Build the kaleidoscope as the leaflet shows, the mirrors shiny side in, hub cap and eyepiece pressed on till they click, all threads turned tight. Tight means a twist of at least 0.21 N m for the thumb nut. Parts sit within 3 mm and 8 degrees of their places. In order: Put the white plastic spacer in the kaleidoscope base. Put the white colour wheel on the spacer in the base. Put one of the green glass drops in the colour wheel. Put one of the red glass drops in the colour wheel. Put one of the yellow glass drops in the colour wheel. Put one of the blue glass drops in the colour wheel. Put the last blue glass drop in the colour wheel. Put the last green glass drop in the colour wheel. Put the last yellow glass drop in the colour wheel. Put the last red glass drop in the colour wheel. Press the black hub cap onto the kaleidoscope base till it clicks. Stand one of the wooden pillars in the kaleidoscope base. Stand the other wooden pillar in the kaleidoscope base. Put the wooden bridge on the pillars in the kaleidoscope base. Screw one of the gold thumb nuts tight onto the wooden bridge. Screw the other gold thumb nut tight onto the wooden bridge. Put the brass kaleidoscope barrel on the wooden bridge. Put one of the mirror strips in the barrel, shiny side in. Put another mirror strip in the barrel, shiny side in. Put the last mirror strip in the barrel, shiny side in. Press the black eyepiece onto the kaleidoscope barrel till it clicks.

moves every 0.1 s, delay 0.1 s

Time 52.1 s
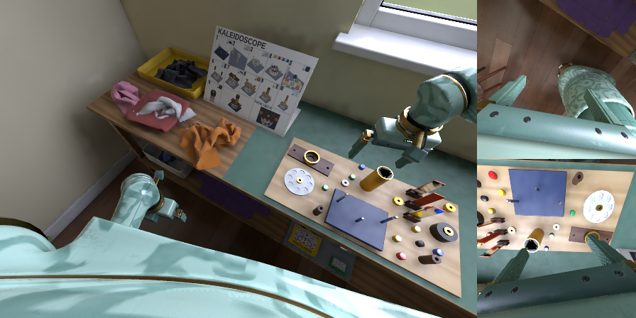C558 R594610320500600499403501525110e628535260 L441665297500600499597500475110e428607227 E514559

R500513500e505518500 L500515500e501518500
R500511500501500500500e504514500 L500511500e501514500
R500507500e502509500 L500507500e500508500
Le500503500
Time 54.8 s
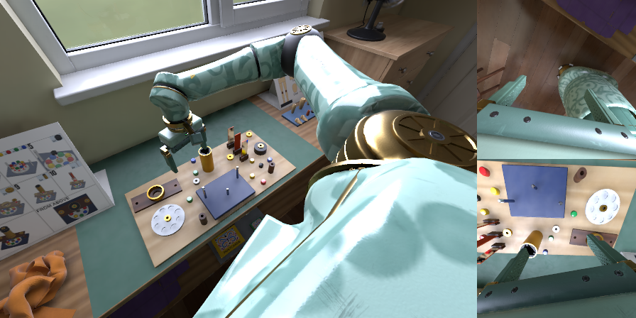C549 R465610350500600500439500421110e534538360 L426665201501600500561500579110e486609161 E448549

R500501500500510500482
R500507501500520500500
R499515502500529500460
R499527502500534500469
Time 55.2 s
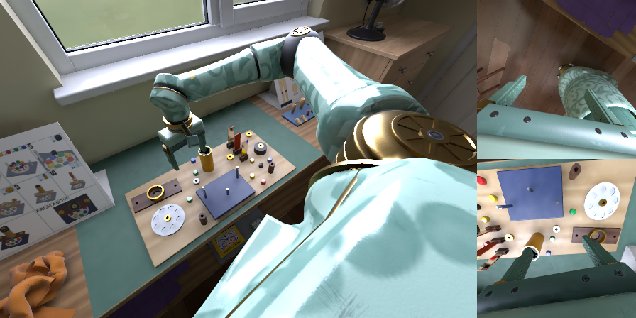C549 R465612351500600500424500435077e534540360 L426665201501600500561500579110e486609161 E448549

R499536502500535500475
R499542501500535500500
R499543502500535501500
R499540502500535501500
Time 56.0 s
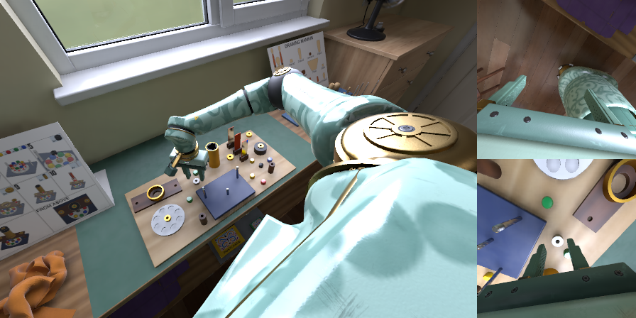C549 R464640352501600500402501520040e530557357 L426665201501600500561500579110e486609161 E448549

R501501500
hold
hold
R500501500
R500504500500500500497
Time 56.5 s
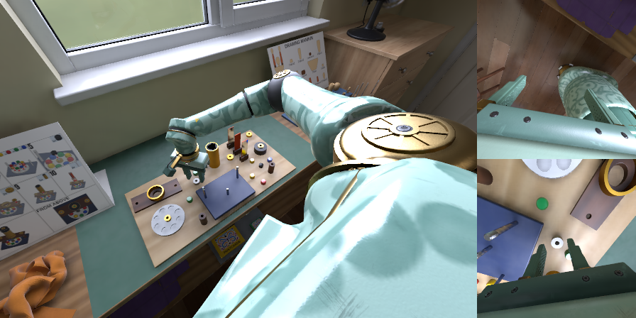C549 R464641352500600500404500527040e530558357 L426665201501600500561500579110e486609161 E448549

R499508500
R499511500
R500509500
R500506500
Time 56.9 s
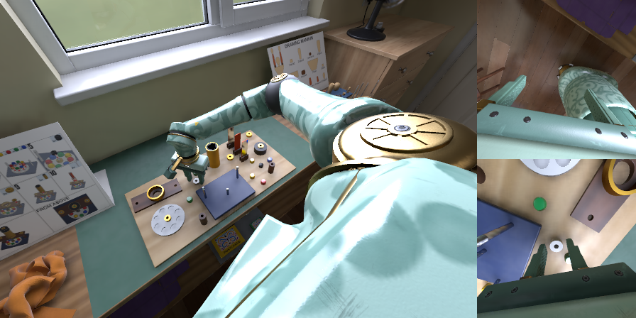C549 R464645352500600500404500527037e529560357 L426665201501600500561500579110e486609161 E448549

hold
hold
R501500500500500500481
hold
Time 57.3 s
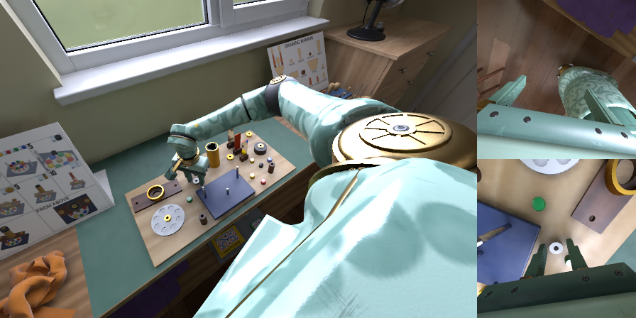C549 R464646353500600500404500527032e529561356 L426665201501600500561500579110e486609161 E448549

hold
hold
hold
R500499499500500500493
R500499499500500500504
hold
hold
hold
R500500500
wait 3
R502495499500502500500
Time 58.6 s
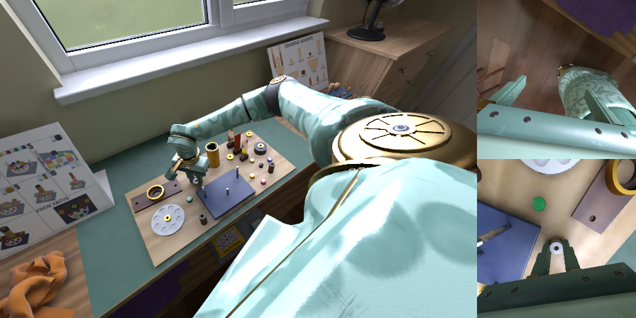C549 R464646352500600500404500527023e529561356 L426665201501600500561500579110e486609161 E448549

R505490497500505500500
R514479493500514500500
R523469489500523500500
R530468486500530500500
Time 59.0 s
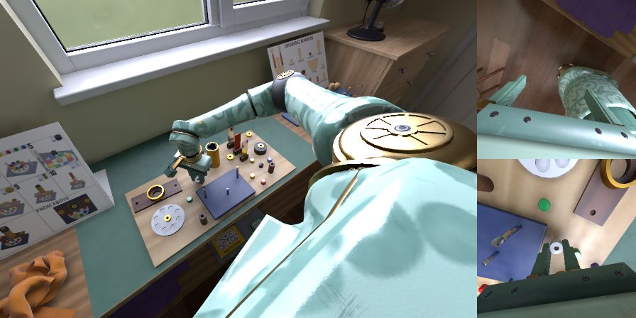C549 R468640350500600500409500540023e533558357 L426665201501600500561500579110e486609161 E448549

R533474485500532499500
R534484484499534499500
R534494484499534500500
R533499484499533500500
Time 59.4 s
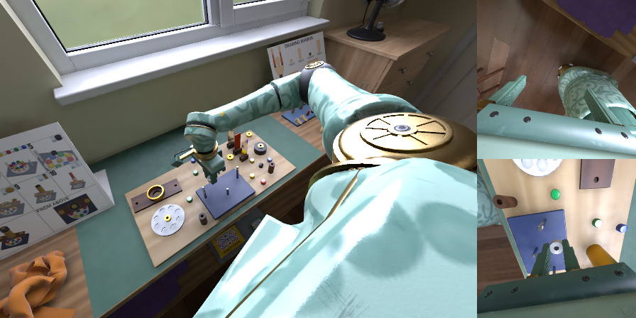C549 R481630344500600500437500578023e547554359 L426665201501600500561500579110e486609161 E448549

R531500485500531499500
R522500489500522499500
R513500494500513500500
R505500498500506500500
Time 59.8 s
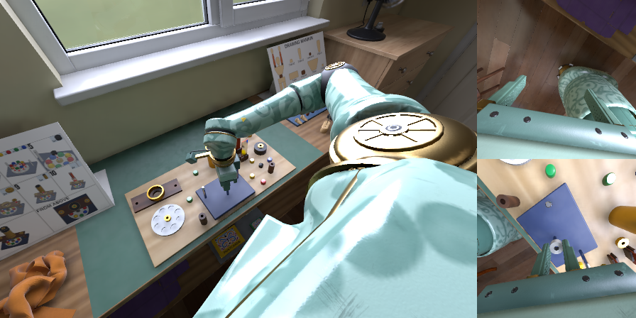C549 R493630339500600500473500596023e559553357 L426665201501600500561500579110e486609161 E448549

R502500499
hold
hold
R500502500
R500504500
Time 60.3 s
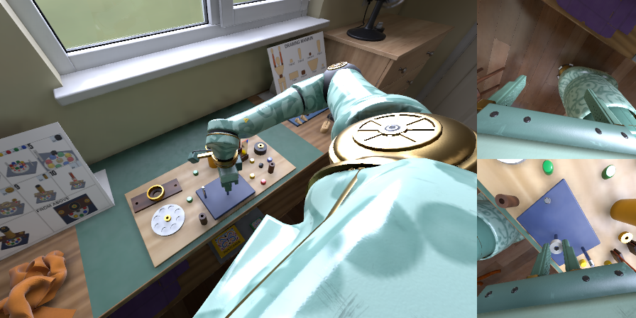C549 R493630338500600500475500597023e560553357 L426665201501600500561500579110e486609161 E448549

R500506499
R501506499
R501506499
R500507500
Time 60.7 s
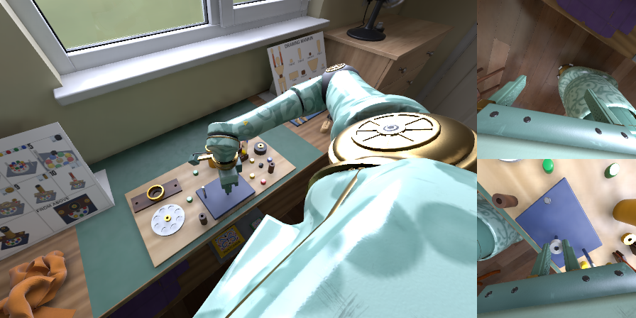C549 R493633338500600500475500597023e559554356 L426665201501600500561500579110e486609161 E448549

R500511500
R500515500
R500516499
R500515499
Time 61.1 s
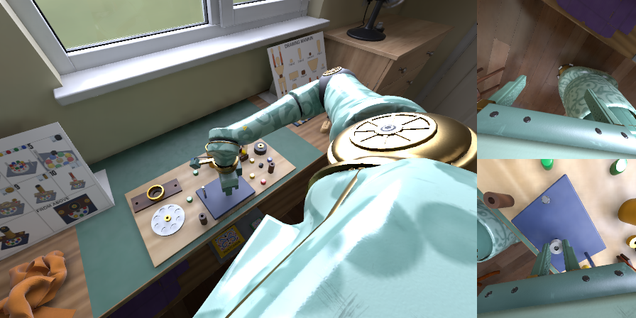C549 R493638338500600500475500597023e558557356 L426665201501600500561500579110e486609161 E448549

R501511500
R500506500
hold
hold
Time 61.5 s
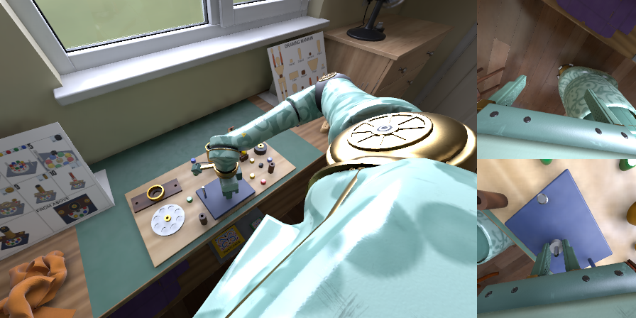C549 R493642338500600500475500597023e557559356 L426665201501600500561500579110e486609161 E448549

R500500500500500500510
R500500500500500500508
hold
hold
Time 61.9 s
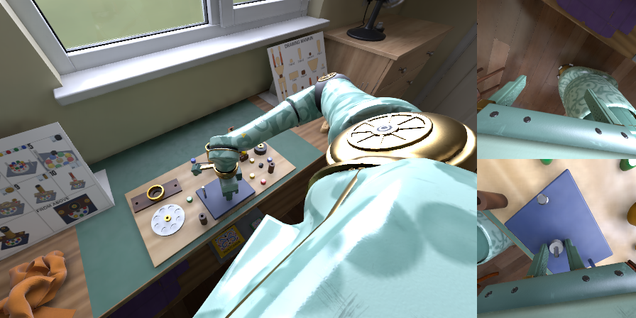C549 R493643338500600500475500597031e557559356 L426665201501600500561500579110e486609161 E448549

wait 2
R500496500
R500491500
R498479499500499500500
R494469497500496500504
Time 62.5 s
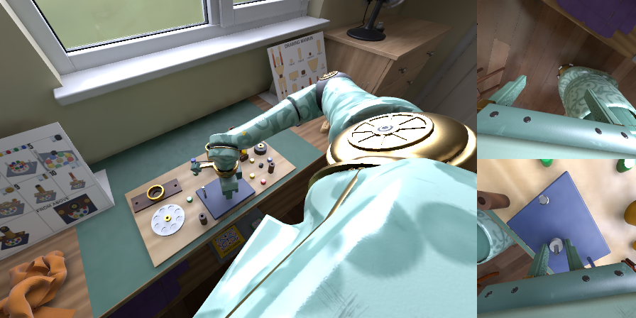C549 R493640338500600500475500597031e557558356 L426665201501600500561500579110e486609161 E448549

R484462492500490500500 L500500499
R473462487500484500505
R462469483500478499500
R456480480500473499500e449496505 L500500500
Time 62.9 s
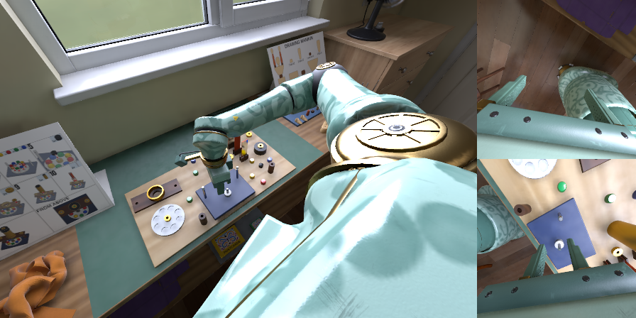C549 R482623333500600500454500589040e548554359 L426665200501600500561500579110e486609161 E448549

R452496478500471500500
R452511478500472500500
R452525478499472500500
R453533478499472501500
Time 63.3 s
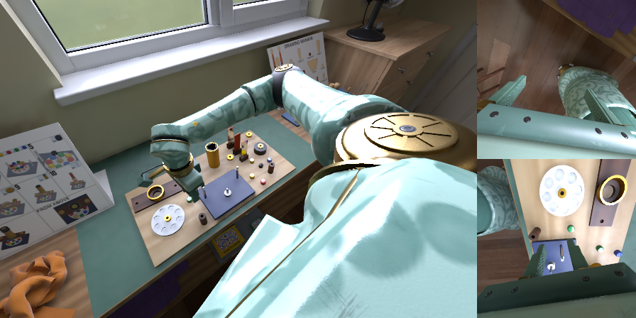C549 R464625325501600500424500566040e530555358 L426666201501600500561500579110e486609161 E448549

R459534480500475501500
R466530483500479501500
R478520489500487501500
R489511495500493501500
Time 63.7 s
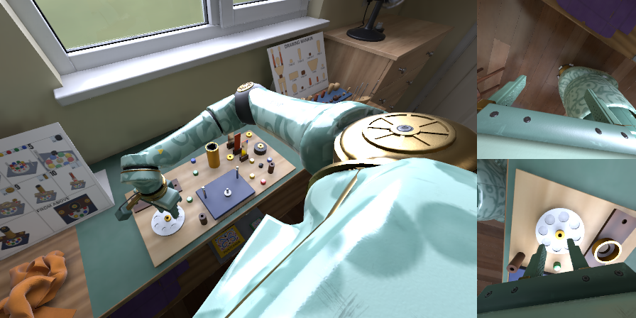C549 R448638318501600500407501536040e510562350 L426666201501600500561500579110e486609161 E448549

R496504499
hold
R500500500
hold
R500500500500500500497
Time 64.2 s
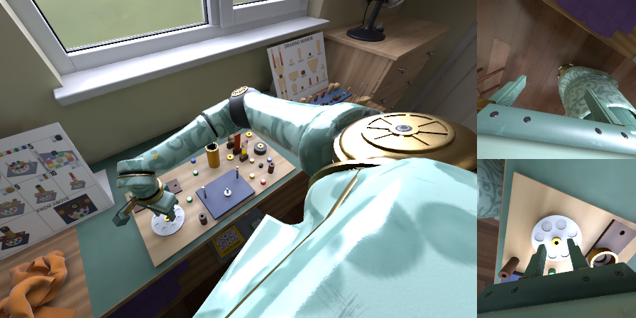C549 R446640317501600500405501533040e507563348 L426666201501600500561500579110e486609161 E448549

R500502500
R500504500500500500497
R501508499
R501510499
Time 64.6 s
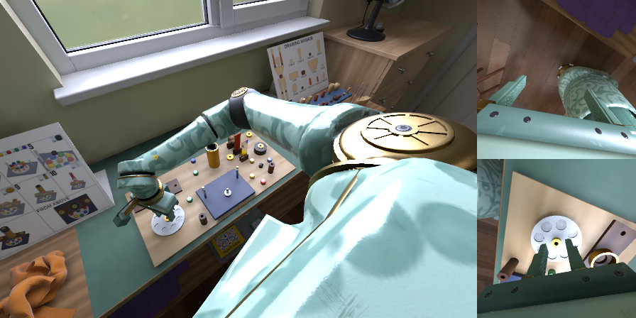C549 R446641317501600500405501533034e507564348 L426666201501600500561500579110e486609161 E448549

R500509500
R500506500
R500502500500500501500
hold
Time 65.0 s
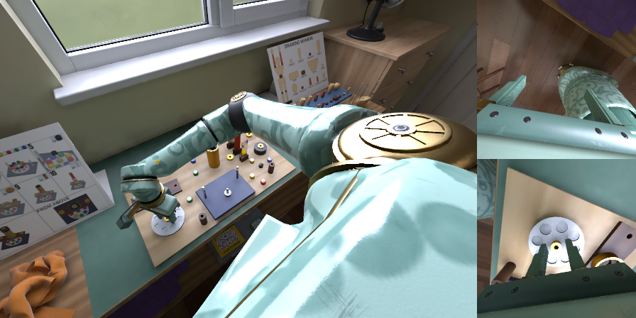C549 R446645317501600500405501533034e507566347 L426666201501600500561500579110e486609161 E448549

hold
R500500499
R500500499500500500477
hold
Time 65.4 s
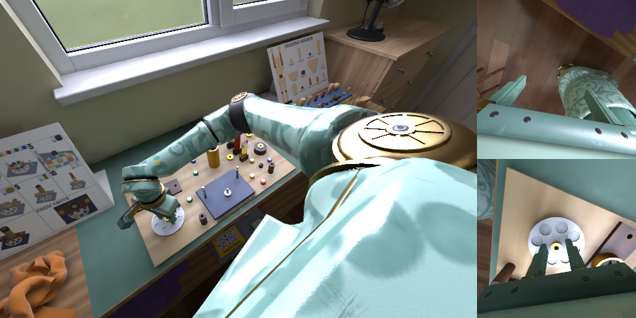C549 R446645317500600500406500533034e507566347 L426666201501600500561500579110e486609161 E448549

hold
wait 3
R500496500
R501491500
R504480502
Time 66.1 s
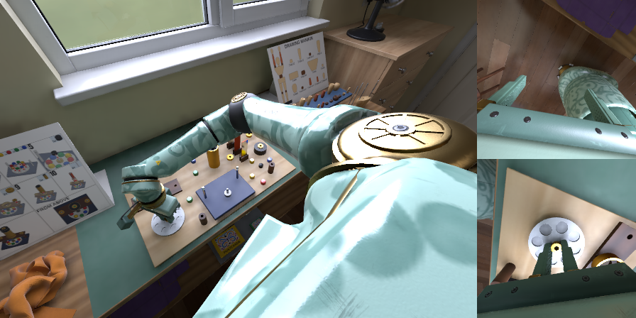C549 R446645317500600500405500533018e507566347 L426666201501600500561500579110e486609161 E448549

R510470504500501500500
R521463509
R532460514500502500500
R541459519500503499500
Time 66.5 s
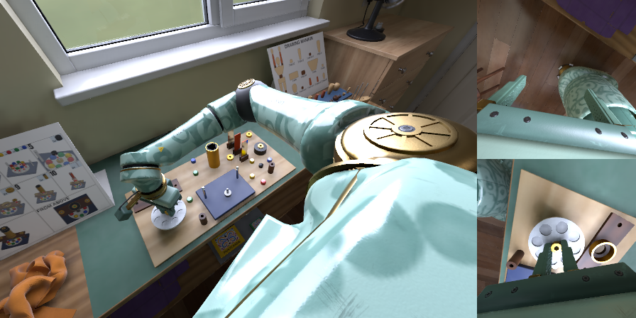C549 R451633319499600500406499534018e512559352 L426666201501600500561500579110e486609161 E448549

R546463521500503499500
R548472521500503499500
R548482521500503499500
R547494521500503499500
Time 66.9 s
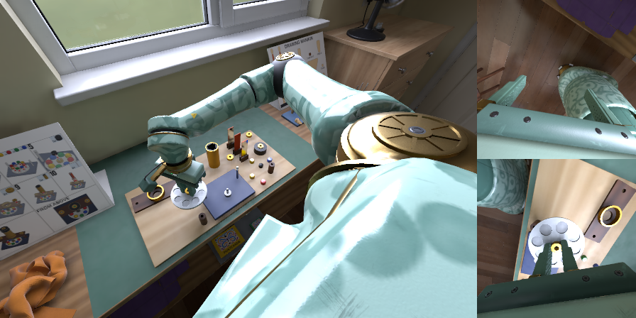C549 R469618327499600500407499538018e533549360 L426666201501600500561499579110e486609161 E448549

R546505521500503499500
R541517518500503499500
R533525514500502499500
R520528509
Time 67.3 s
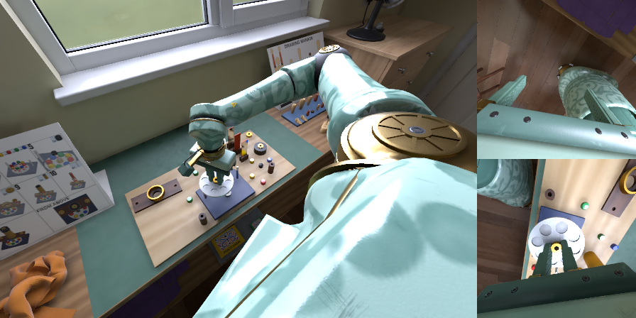C549 R487619336499600500409499542018e554546359 L426666201501600500561500579110e486609161 E448549

R510526504
R503518501
R501509500
R500503500
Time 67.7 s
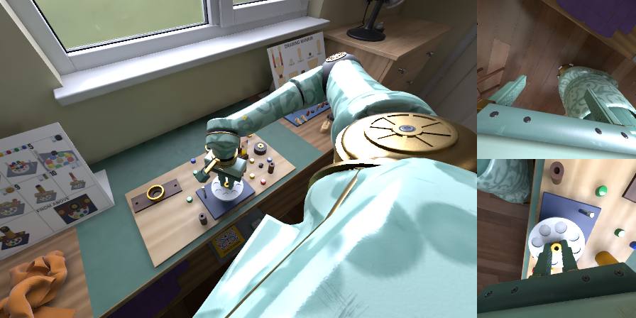C549 R493630338500600500409500542018e558549358 L426666201501600500561500579110e486609161 E448549

hold
hold
R500502500
R500504500
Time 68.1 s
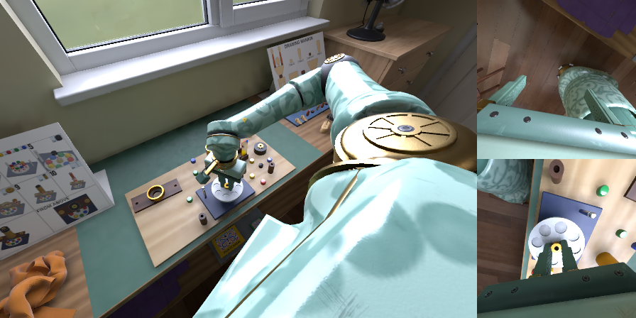C549 R493631338500600500409500542018e557550358 L426666201501600500561500579110e486609161 E448549

R500506499
R500508499
R500511500
R500512500
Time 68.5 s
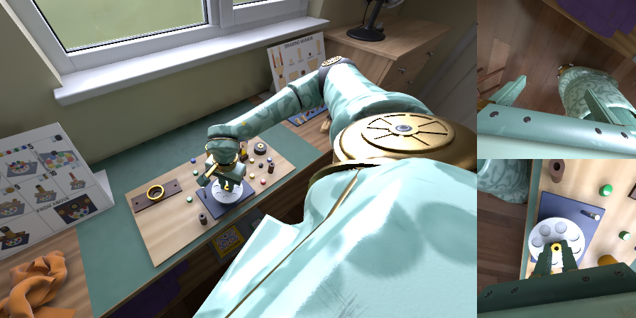C549 R493635338500600500409500542018e556552358 L426666201501600500561500579110e486609161 E448549

R500510500
R500506500
R500503500
hold
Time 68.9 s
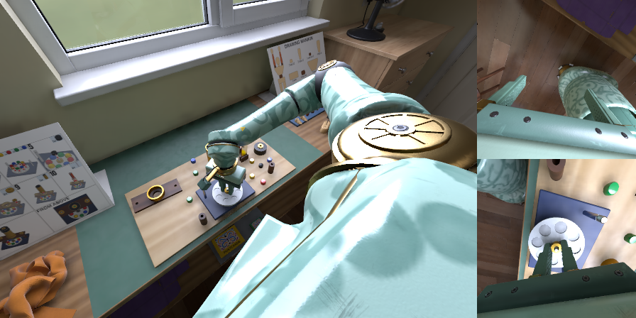C549 R493638338500600500409500542018e556553358 L426666201501600500561500579110e486609161 E448549

hold
R501500499500500500510
R501500499500500500509
R500500500
hold
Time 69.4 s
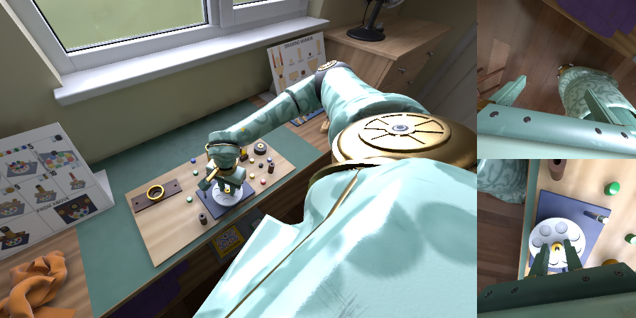C549 R493639338500600500409500542027e556553358 L426666201501600500561500579110e486609161 E448549

hold
hold
R500496500
R500490499
R495478499
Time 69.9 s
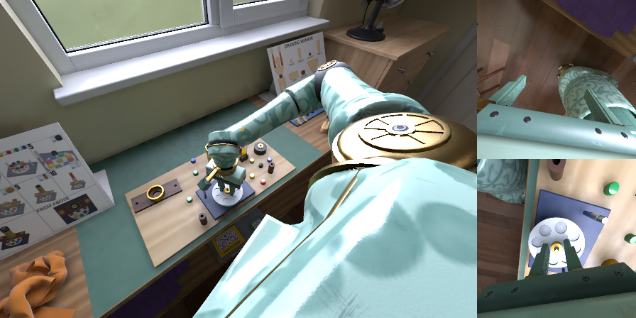C549 R493638338500600500409500542027e556553358 L426666201501600500561500579110e486609161 E448549

R488468498500500500508
R474465497
R462468495500500500505
R453479494
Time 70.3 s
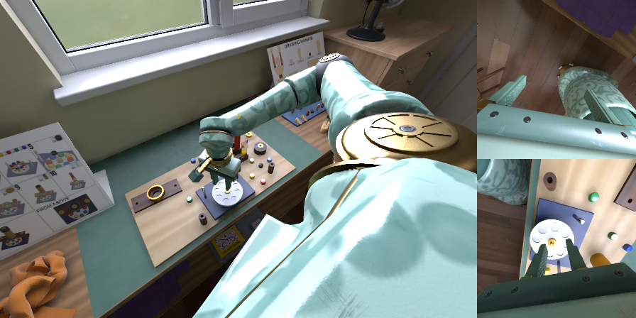C549 R487626337500600500409499542035e553549359 L426666201501600500561500579110e486609161 E448549

R450491493
R453503494
R462513495499500500500
R476526497
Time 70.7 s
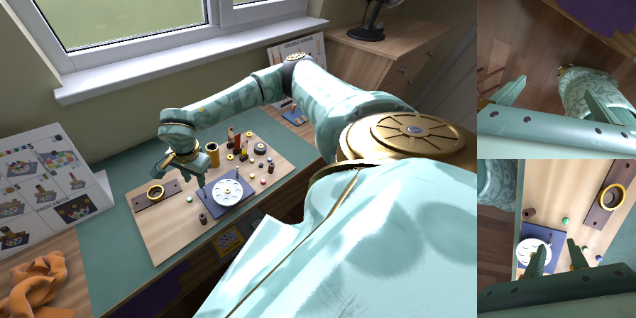C549 R467622335500600500409500542040e533550359 L426666201501600500561500579110e486609161 E448549

R489534498
R497535499
R500531500
R501521500
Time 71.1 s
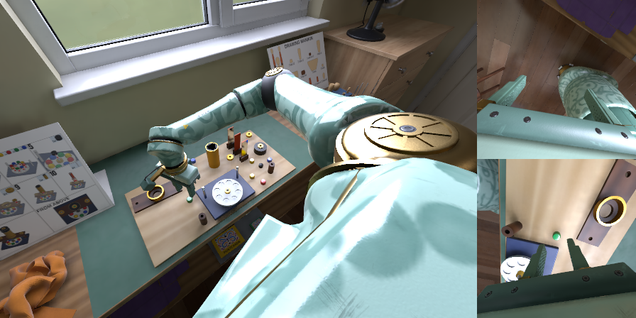C549 R460634334501600499409501542040e525557357 L426666201501600500561500579110e486609161 E448549

R501511500
R501504500
hold
hold
